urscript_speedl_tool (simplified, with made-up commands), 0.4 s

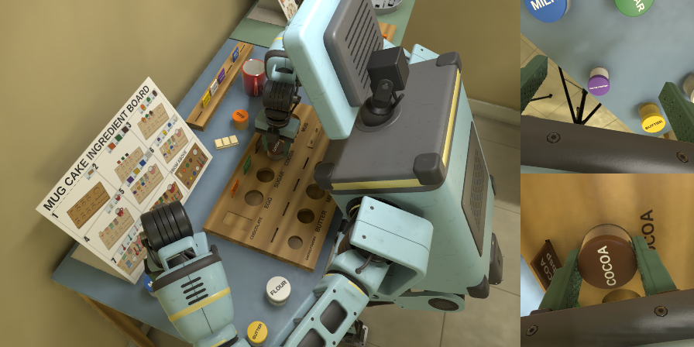R 38 893 725, 0 100 0, 92 0 -38, 49. L -160 798 316, 0 100 0, 97 0 23, 110. Base. Camera 941, -1 81 58, 100 1 0

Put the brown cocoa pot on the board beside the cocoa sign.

right: speedl(in_tool([0.000, 0.000, -0.008, 0.00, 0.00, 0.00]), a=5)
right: rq_move(108)
left: speedl(in_tool([0.000, 0.000, 0.000, 0.00, 0.00, 0.00]), a=5)
left: rq_move(0)
set_base([0.000, 0.000, 0.000])
